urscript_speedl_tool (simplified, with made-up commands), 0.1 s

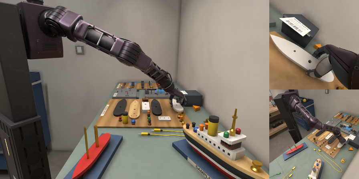R 242 326 863, 3 99 11, 100 -2 -4, 44, tips 13 11 105, 20 68 105, 5 68 105, -8 34 53, -17 32 47. Base. Camera 357, 0 26 97, 100 1 0

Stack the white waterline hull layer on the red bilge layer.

speedl(in_tool([-0.009, -0.016, -0.084, -0.01, 0.00, -0.09]), a=5)
rq_move(161)
set_thumb([0.000, 0.000, 0.000])
set_index([0.000, 0.000, 0.000])
set_middle([0.000, 0.000, 0.000])
set_ring([0.000, 0.000, 0.000])
set_little([-0.007, 0.000, -0.010])
set_base([0.000, 0.000, 0.00])
